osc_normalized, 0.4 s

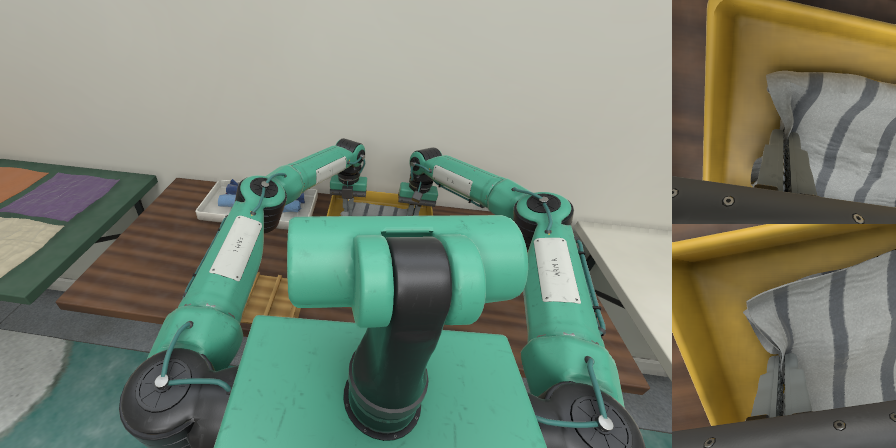R 782 -154 25, 0 3 -100, 6 100 3, 4. L 797 50 29, 0 -4 -100, -7 -100 4, 3. Base. Camera -122 49 698, 78 3 -62, 7 -100 4

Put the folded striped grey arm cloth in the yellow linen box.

[0.001, -0.015, 0.000, 0.000, 0.000, 0.000, 0.66, 0.002, 0.018, -0.006, 0.000, 0.000, 0.000, 0.67, 0.000, 0.000, 0.000]
